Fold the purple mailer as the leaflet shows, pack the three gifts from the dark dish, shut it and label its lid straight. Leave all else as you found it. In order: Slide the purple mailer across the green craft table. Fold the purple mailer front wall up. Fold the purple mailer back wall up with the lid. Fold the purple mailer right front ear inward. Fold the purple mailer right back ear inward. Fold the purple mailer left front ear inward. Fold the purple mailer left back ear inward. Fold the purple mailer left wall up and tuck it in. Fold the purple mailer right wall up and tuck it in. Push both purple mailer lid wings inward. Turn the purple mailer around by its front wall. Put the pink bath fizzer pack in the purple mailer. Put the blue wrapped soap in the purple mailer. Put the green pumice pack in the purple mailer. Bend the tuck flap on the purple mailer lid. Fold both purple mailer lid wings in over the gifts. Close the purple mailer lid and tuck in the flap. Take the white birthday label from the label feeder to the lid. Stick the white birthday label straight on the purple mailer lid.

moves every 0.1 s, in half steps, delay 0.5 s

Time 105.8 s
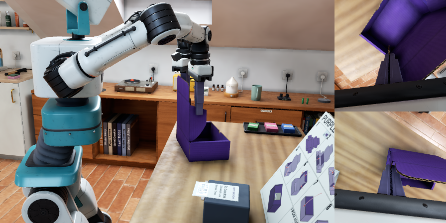C516 R528586535503600500481500598002e494509467 L519587580503600500453502412002e469512638

R490502521497432500500 L500500514499450499500
R486502520497428500500 L500500508499468499500
R489502514497444500500 L500500503499482499500
R494502508500472500500 L500500500
R500502500500506500500
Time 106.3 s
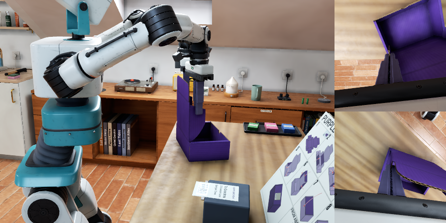C516 R527586538504600500449501586002e495510468 L519587586503600501511500401002e466510640

R507500493501538501500
R510500487501558501500e493486499
R510500485501564501500
R507500487500552500540 L500500497500502500540
R504500493500526500540 L500500497500502500540
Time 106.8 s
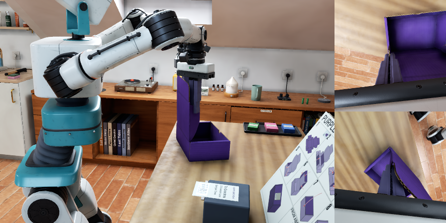C516 R525586540504600501426502567002e496512469 L519587587504600501523500403002e465510640

R501500499500508500540 L500500497500500500540
R500500500500502500540 L500500497500500500540
R499500499500502500531 L500500500500500500539
L500500500
R501500499
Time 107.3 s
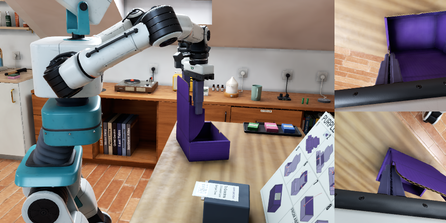C516 R527586537503600500460501592008e495510468 L519587587503600501522500403002e465510640

hold
R500478500500502500470 L499478501
R500436503500504500500 L496438504e482472498
R507428507500518500500 L484422521500508500516e467468512
R515462513500540500500 L466442548500518500500
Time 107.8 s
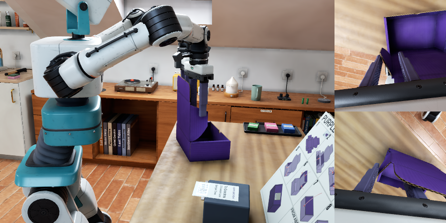C516 R527586537503600501462501592060e495510468 L519587587503600501523500403045e466510640

R525496517500554500500 L453472572500526503500
R528508520501558501500 L447488583500528503500
R527512519501560501500 L444494583500528503500
R527512519500560500500 L444494583501528501500
R530512519500560500500 L446496584501528501500
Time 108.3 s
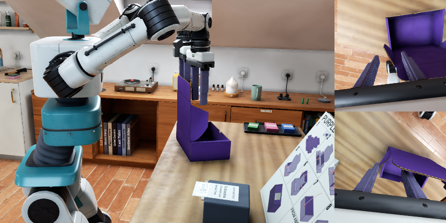C516 R529575538503600500476501597044e493506471 L515574592504600500516500401061e459505644

R530510519501560501500e503500537 L446496584501528504500e433528552
R528510517501558501500 L447496583501528504500e433528546
R527510519501558499500 L447496580501528504500
R527512519500560500500 L451496573501526504500
R528512520500560500500 L460496562501520501500
